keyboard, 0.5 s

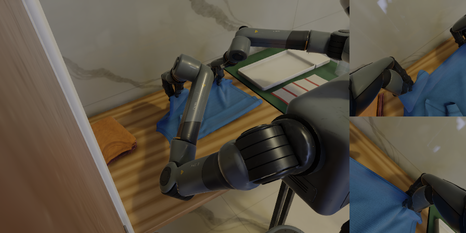R 120 722 1028, -1 100 1, -58 -2 81, 0, tips 17 37 124, 24 51 125, 6 51 125, -13 47 121. L -56 645 869, -4 99 10, 51 11 -85, 0, tips 13 -37 124, 23 -46 123, 6 -51 126, -13 -47 121. Base. Camera 766, -6 66 75, 100 10 0

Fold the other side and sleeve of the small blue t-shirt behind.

R> d15 r10 s20 i6 e2 j4
